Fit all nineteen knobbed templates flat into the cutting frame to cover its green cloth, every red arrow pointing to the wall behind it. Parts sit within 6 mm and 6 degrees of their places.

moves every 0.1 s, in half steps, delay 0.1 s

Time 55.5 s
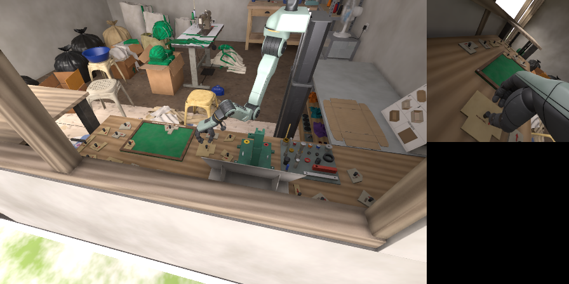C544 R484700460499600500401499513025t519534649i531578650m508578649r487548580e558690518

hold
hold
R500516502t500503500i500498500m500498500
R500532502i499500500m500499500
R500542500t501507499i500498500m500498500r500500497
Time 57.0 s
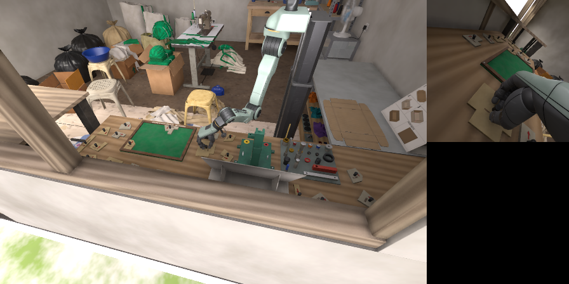C544 R484712460500600500401500512015t520539649i531574650m508572650r487548580e561693522

Rt500506500i500494500m500495500
Rt500501500m500498500
Ri500494499m500501499
Rt500504499i500498499m500498499
Rt500508498i499498499m500496499r500500499
Rt500510497i499498499m500495498r500500496
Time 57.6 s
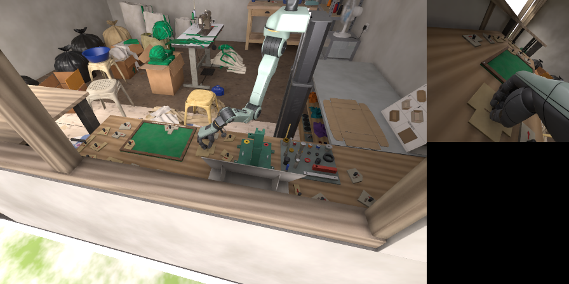C544 R484712460500600500401500512007t520541649i531567650m508569650r487548580e561693522

Rm500496498
Rr500500496
Ri499497499r500500497
Rr500500497
Rr500500497
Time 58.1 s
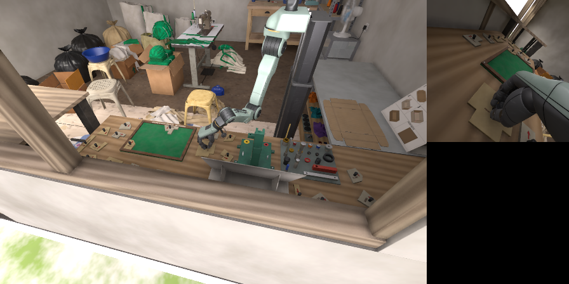C544 R484712460500600500401500512005t520543649i531567650m508568650r487549574e561693522

R500498500r500501497
R500482500
R500462500
R498448500r500501498
R494444499500496500500
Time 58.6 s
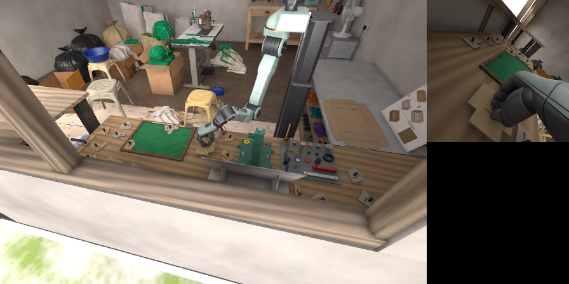C544 R484707460500600500401500512005t520543649i531567650m508568650r487550571e560692521

R482454501500486500500
R467470500500474500500
R449482499500460500500
R435492498500448500500
R427496499498440500500
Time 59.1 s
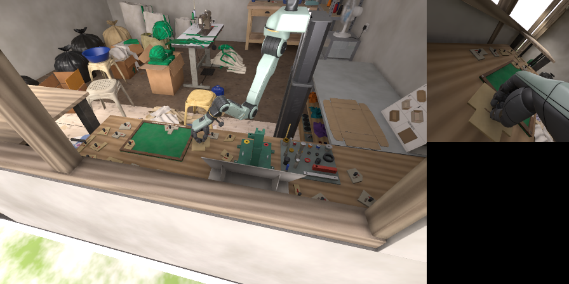C544 R475698459500600501401500487005t520543649i531567650m508568650r487550569e554689519

R423498498498438500500
R421500497498436502500
R421498497498434502500
R421498497498434502500
R423498498498438502500
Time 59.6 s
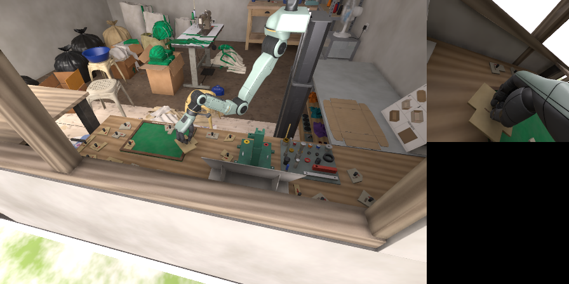C544 R454698458500600501427501432005t520543649i531567650m508568650r487550569e538683523

R431500499496444499500
R441500499496450499500
R449502499498454502500
R456506498498460502500
R460512499498468500500
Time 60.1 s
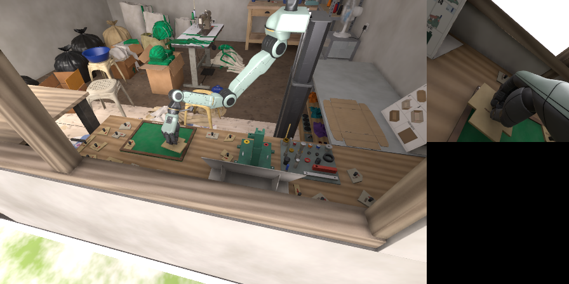C544 R437698458500600500469500405005t520543649i531567650m508568650r487550569e518667523

R472524499500478500500
R484534501500486502500
R494536501498492502500
R498532500
R500518500500500500500
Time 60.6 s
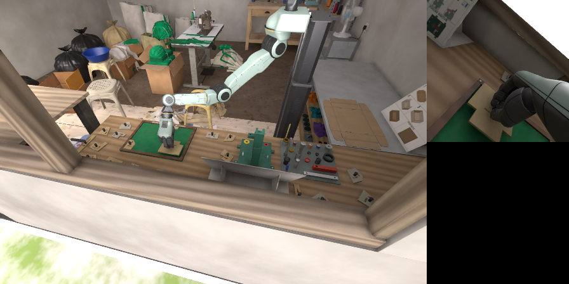C544 R431706458500600500485500401005t520543649i531567650m508568650r487550569e509657523

R500506500
hold
hold
R502500498
R504504499500500498500
R504508499
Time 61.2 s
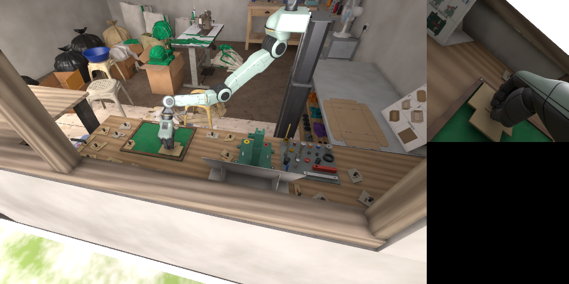C544 R431708457500600500484500401005t520543649i531567650m508568650r487550569e509657523

R502510500t501508498m499495498r500501500
R500508498
R501506496
R501504496
R500504500
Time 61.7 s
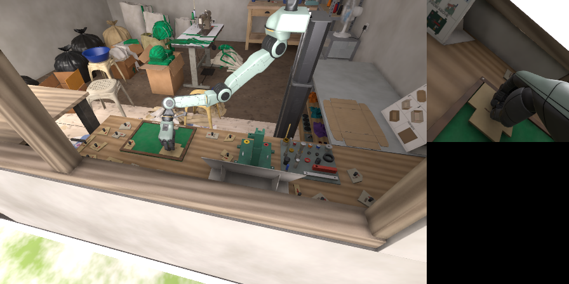C544 R432710457501600500484500401005t520543649i531567650m508568650r487551569e510657522

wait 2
R500500500t500504499i500498499m500498499
Rt500499500i500499500m500499500
Ri500501500m500501500
Rt500499500
Ri500502500m500502500
Rt500499500
Rt500496500i500504500m500504500
Rt500495500
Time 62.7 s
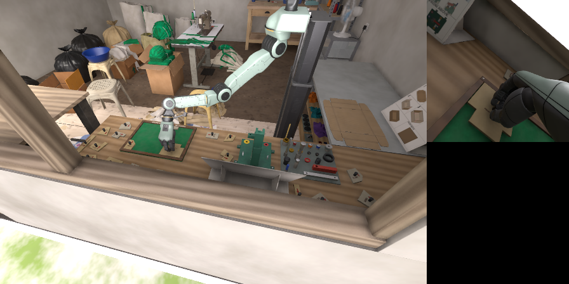C544 R432711457501600500484500401010t520541649i531569650m508570650r487551569e509657522

hold
hold
R502490498t500496500i500503500m500502500r500499503
R507470497500500502500t500494499i500506500m500505500r500498506
R516456489t500497500r500498508
